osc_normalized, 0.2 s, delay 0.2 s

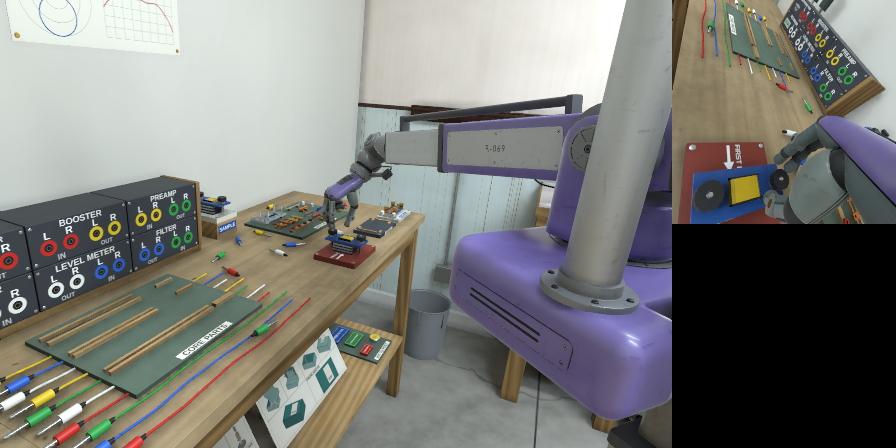R 719 117 89, 1 -1 -100, 1 100 -1, 30, tips 15 25 122, 24 70 123, 6 70 123, -9 32 79, -18 32 70. Base. Camera -312 568 466, 87 -37 -32, -38 -92 5

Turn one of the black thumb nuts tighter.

[0.027, 0.026, -0.001, -0.005, 0.005, 0.523, 0.36, 0.000, 0.000, 0.000, 0.000, 0.000, 0.000, 0.000, 0.000, 0.000, 0.000, 0.000, 0.000, 0.000, 0.000, 0.000, 0.000, 0.000, 0.000]
